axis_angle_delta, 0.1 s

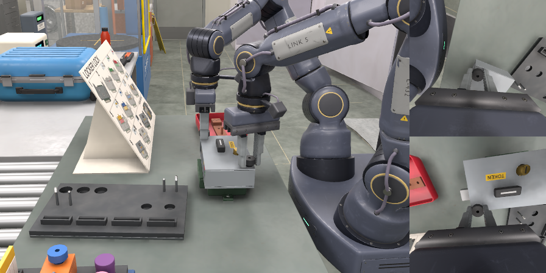R 414 -92 104, 0 0 -100, 6 100 0, 25. L 329 71 102, 0 0 -100, 96 27 0, 25. Base. Camera 515 888 505, -10 -92 -39, -100 10 2

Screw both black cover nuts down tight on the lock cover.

right position: 0.0 0.0 -0.1; rotation: 0.00 0.00 -1.00 26.0; gripper: 0.0
left position: 0.1 0.0 -0.1; rotation: -0.01 -0.01 -1.00 26.5; gripper: 0.0
base: 0.0 0.0 0.0
